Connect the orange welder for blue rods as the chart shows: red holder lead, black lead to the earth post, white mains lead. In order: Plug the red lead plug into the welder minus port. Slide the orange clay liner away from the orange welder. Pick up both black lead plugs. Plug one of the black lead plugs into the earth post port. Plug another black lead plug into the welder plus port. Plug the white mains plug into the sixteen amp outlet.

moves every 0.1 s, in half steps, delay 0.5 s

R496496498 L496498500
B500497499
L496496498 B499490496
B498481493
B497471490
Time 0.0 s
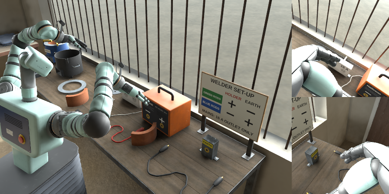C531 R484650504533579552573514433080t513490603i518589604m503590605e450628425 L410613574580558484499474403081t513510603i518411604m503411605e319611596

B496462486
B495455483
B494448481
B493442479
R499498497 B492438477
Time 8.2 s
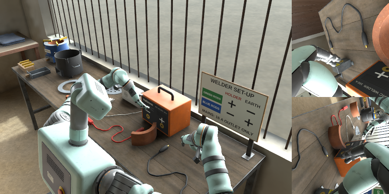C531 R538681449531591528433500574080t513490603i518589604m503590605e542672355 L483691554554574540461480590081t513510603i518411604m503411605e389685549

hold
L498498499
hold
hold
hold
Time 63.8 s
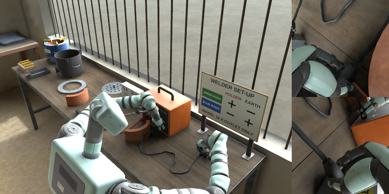C531 R564736503525594523433500575015t515528604i519555605m502556605e553706408 L506733555508588546442466574015t514474604i519447606m501446605e421697555

R496494495 L496494495
hold
L497494496
hold
hold
hold
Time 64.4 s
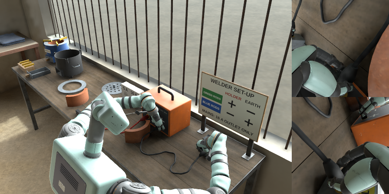C531 R564736503526594523434500575015t513528604i519555605m503556605e554706407 L506734555508588547441466573015t513475604i518447606m500447605e419697555

R497496496t505536480i498474489m500486495 Lt506463480i498527487m503514494
Rt502514495i499491497m500495498 L498494499501500498500t502486496i499510497m502505498
R499494497t500499500i500501500m500501500 Lt500501500i500499500m500499500
R498494499t500499500i501501500 Lt500501500i500499500
R496492498t500498500i500501500m501501500 L498492499t500501500i500499500m499499500
R496488495t500498500i500501500m500502500 L497488496t500502499i500499499m499498499
R494474494t500494500i500505500m500505500 L494478494t500506499i500496499m500495499
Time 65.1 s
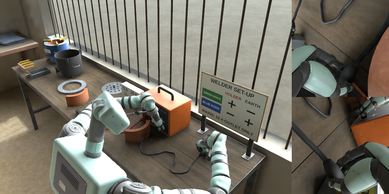C531 R564736503526594523434500575016t513527604i518556606m503557605e554706406 L506734555508588547441466573016t513475604i518447606m501446605e419697555

R490460490t500488500i500511499m500511500 L490468493t500509500i500490499m501490500
R483450477i499509499m500508500 L481456492t500513500i499484498m502486500
R477444463i499504499m500504499 L474448493t500513500i500485499m503486500
R471446444503498499500t500497500m500498500 L456448501496500495500t500509500i500492500m502492500
R465452426504498497500m500498500 L436452509491500488500
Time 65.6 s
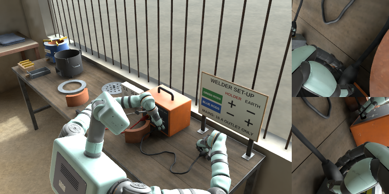C531 R563734502526594523434500575023t513523604i519559606m503560605e554704406 L506731554508588547440466573023t513479604i518443606m500443605e419696556

R461454417 L426456515490502485500m501500500
R462456415501500498500 L422458517490502485500
R463458416 L422458517489500487500
R463456416501498498500 L422458517489500487500
R462456415 L422458517490500485500
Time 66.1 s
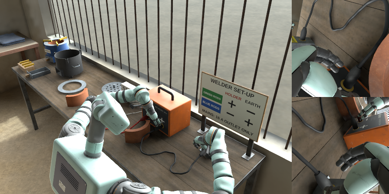C531 R557720490528593525434500575041t513513604i518566605m503566605e556699394 L496719554512589545439471574054t513493604i518427605m503427605e408691557

R461456417503498499500e476472423 L422460517492500486500
R464458419e470470425 L428462515491500488500
R469462424501500498500e465462431 L435464515490500490500
R474468438 L445470513491500491500
R478474452500498500500 L456478510495500493500e458464473
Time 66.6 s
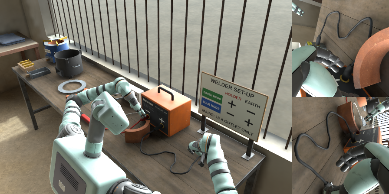C531 R547708467530592527434500575041t513513604i518566605m503566605e553691371 L476708559526590536437487576054t513494604i518427605m503427605e383687555

R488486471 L475488505e479476484
Le497492496
R501498498
hold
hold
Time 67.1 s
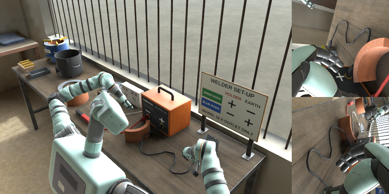C531 R538699449532590529433500574041t513513604i518566605m503566605e544682353 L460699562535589529436500577054t513494604i518427605m503427605e365677547

hold
R498496495 L495498497
R498498495 L493498496
hold
hold
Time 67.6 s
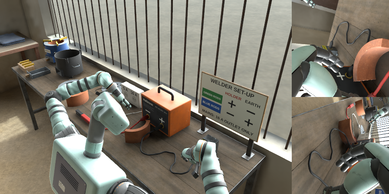C531 R538699448531591529433500574041t513513604i518566605m503566605e543682352 L459699563535589529436500577054t513494604i518427605m503427605e364675546

hold
B500502500
B500508500
B500518500
B500528500
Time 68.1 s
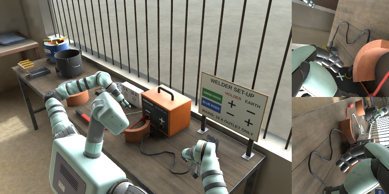C531 R538699448531591529433500574041t513513604i518566605m503566605e543683352 L459699562535589529436500577054t513494604i518427605m503427605e364674546

B500538500
B500546499
B500553499
B500558500
B500562500
B500565500
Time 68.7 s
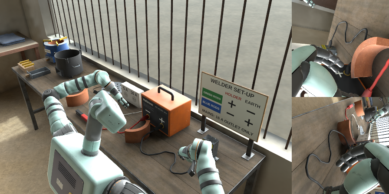C531 R532699454531591529433499574041t513513604i518566605m503566605e535682361 L453699569535589529436499577054t513494604i518427605m503427605e356674555

B500567500
B500566500
B500564499
B500561499
B500555500
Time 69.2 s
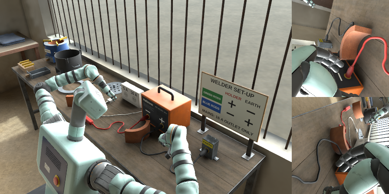C531 R511699478531591529433499574041t513513604i518566605m503566605e513683385 L432699593535589529436500577054t513494604i518427605m503427605e334674579

B500549500
B500541500
B500532500
B500523500
R502498492 B500513500
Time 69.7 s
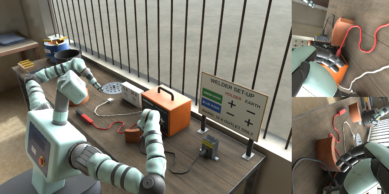C531 R487699505531591528433500574041t513513604i518566605m503566605e490683410 L408699620535589529437500577054t513494604i518427605m503427605e311674605

hold
hold
L518510512 B500500500
L536528533
L549542547
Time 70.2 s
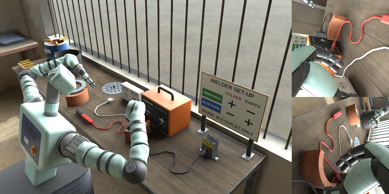C531 R474699519531591528433500574041t513513604i518566605m503566605e479683422 L395699633535589529437500577054t513494604i518427605m503427605e301674617

L558550552
L559558546
L551568539503498499500
L538576530
L525576521
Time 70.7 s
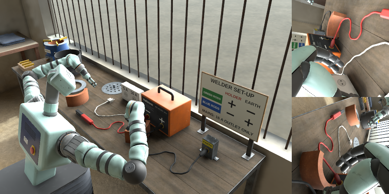C531 R474699519531591528433500574041t513513604i518566605m503566605e479683422 L401703638535589529437500577054t513494604i518427605m503427605e309683623

L515566515
L509550509
L504526505
hold
hold
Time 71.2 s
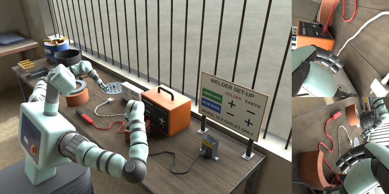C531 R474699519531591528433500574041t513513604i518566605m503566605e479683422 L415723650535589529437500577054t513494604i518427605m503427605e323696627

hold
hold
hold
L502496501
hold
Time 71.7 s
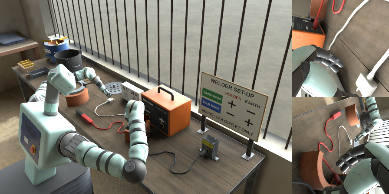C531 R474699519531591528433500574041t513513604i518566605m503566605e479683422 L417732652535589529436500577054t513494604i518427605m503427605e324700627

L500496500
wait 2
L502520501
L506542506500498500500
L506544506
L505540503
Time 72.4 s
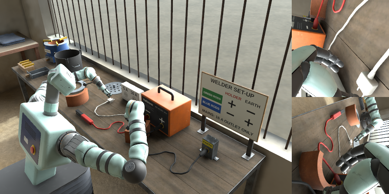C531 R474699519531591528433500574041t513513604i518566605m503566605e479683422 L418732652535589529436500577054t513494604i518427605m503427605e325700627

L504534500501500498500
L502526501
L500512500
L498502499
hold
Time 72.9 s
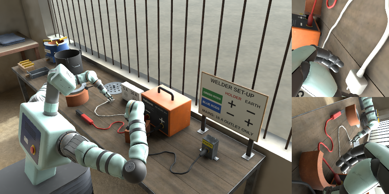C531 R474699519531591528433500574041t513513604i518566605m503566605e479683422 L419742654535589529436500576054t513494604i518427605m503427605e327705626

hold
L498496499499502502500t500496500i500503500m500503500
L500498500t500494500i500506500m500505500
Lt500494500m500505500
L499496497t500494500i500505500m500505500
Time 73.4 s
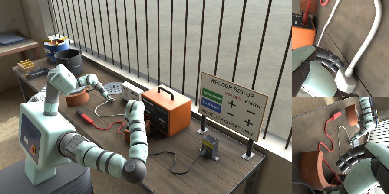C531 R474699519531591528433500574041t513513604i518566605m503566605e479683422 L420746654535589530436500576054t513494604i518427605m503427605e327707626

Li500505500m500505500
L498496499t500496500i500505500m500505500
Lt500496500i500505500m500505500
Li500505500m500505500
Lt500497500i500505500m500505500
Li500502500m500501500
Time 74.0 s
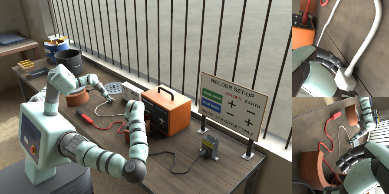C531 R474699519531591528433500574041t513513604i518566605m503566605e479683422 L420746654535589529436500577042t513488604i518434605m503433605e328707626

Lt501488498i499506499m500502499
Lt502479495i499511497m500505498
L498494499t502477494i499513496m500507497
L498480499t502477494i500516496m500509498
L500464496
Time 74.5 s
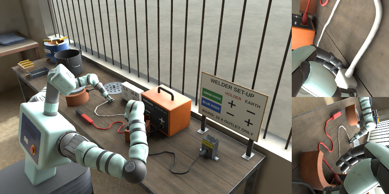C531 R474699519531591528433500574041t513513604i518566605m503566605e479683422 L420746654535589529436500577033t513485604i518439605m503439605e328707626

L513454484
L527448471499500502500t501477494i499515496
L546448457499498502500
L560452444497498501500
L567456439497498501500
L568462437
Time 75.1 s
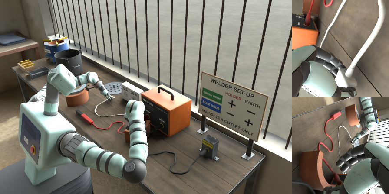C531 R474699519531591528433500574041t513513604i518566605m503566605e479683422 L421740653535589529436500577030t513483604i518440605m503440605e329704627

L570482438500498500500
L572502443498496499500
L564514453498496499500
L554520463
L542516486500500500500
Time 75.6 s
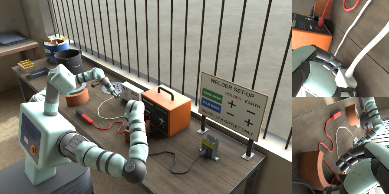C531 R474699519531591528433500574041t513513604i518566605m503566605e479683422 L438728638533590528435500576030t512483604i517440605m503440605e341701628

L530508503
L515502506
hold
hold
hold
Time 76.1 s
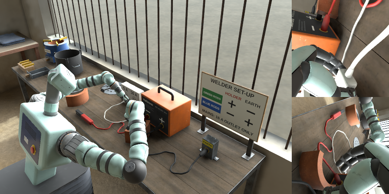C531 R474699519531591528433500574041t513513604i518566605m503566605e479683422 L455732628531591528433500575030t512483604i517440605m503440605e356703625

L498496499
L498496499500498500500
L500500504503498499500
L501504507504498497500
L501504507504496497500
L502504505
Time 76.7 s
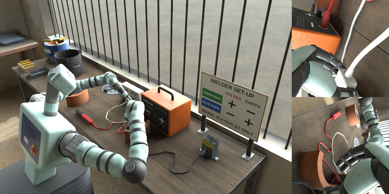C531 R474699519531591528433500574041t513513604i518566605m503566605e479683422 L457733629532591528433500575030t512483604i517440605m503440605e358704625

L501502503
L499500502501500498500
L501498503
L504496505
L504496505
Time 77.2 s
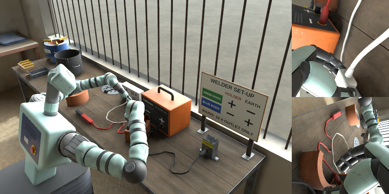C531 R474699519531591528433500574041t513513604i518566605m503566605e479683422 L458734631532589531432499573030t512483604i517440605m503440605e358704624

L504496505
L503496506
L503496506
L503496506
L503496506
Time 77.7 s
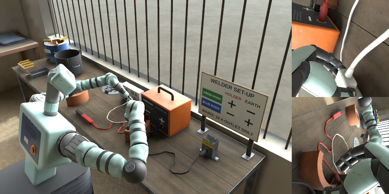C531 R474699519531591528433500574041t513513604i518566605m503566605e479683422 L459735632533589532432499573030t512483604i517440605m503440605e360705624

L502496505
hold
hold
L502498505t504465486i499523492m500513495
L502498508t506455477i499530487m500517493
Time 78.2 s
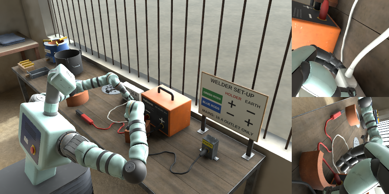C531 R474699518531591529433500574041t513513604i518566605m503566605e479683422 L460735633532589531432499573030t512483604i518440605m503440606e362704624

L503498511t506455476
L504498514t506454475i499533485m501519492
L504498514
L503498515503498499500
L505500516
L506500519
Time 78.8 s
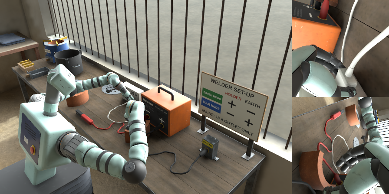C531 R474699518531591529433500574041t513513604i518566605m503566605e479683422 L461735634533589531432499573029t513482604i518440605m503440605e363704623

L506500522
L506502522
L505502521
L503502520
hold
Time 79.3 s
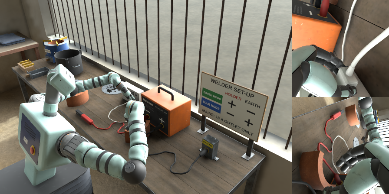C531 R474699518531591529433499574041t513513604i518566605m503566605e479683422 L462735635532589531432499574029t515481604i519440605m505439605e365704623

L503502520
hold
hold
L499500511
L496498503
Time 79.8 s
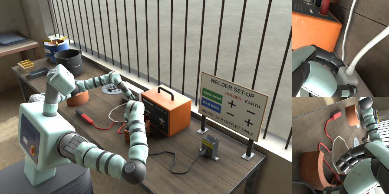C531 R474699518531591529433499574041t513513604i518566605m503566605e479683422 L463735636533589531433499574029t516481604i520440606m505439605e366703622

L494496499
L494496499
hold
L496494500
L496494500500498500500
hold
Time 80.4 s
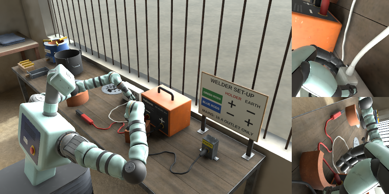C531 R475699519531591529433500574041t513513604i518566605m503566605e479683423 L463735636533589532432499574029t515481604i519440605m505439605e365703623

Lt504463484i498526490m500515495
L497494501t501486497i499509498m500505499
Lt500501500i501500500m500499500
Li501499500m500499500
L497494501t500501500i501498500m500498500
L497492501t500502500i500498500m500498500
L496488498t500506500i500495500m500495500
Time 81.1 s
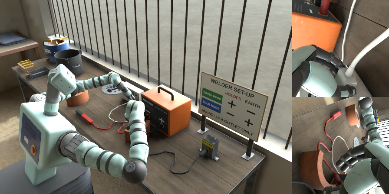C531 R475699519531591528433500574041t513513604i518566605m503566605e479683422 L463735635532589532432499573029t513481604i517440605m504439605e364703623

L492476493t500510499i500490499m500489499
L487464491t500510500i500490500
L479450484i499495500m499494500
L471440473t499503500m499500500
L457436461e468484512
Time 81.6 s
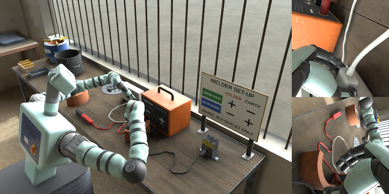C531 R474699519531591528433500574041t513513604i518566605m503566605e479683422 L463734636532589532431499573036t513484605i519436606m504435606e364703623

L444440452
L442446448
L445448450
L453456456
L464466467t500499500
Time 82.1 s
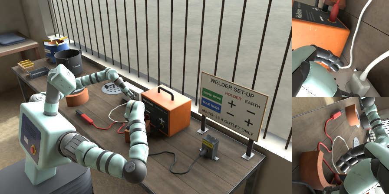C531 R474699519531591529433500574041t513513604i518566605m503566605e479683422 L458722631532589532431499573055t513495604i518427606m503426605e358698626

L478480481
hold
hold
hold
hold
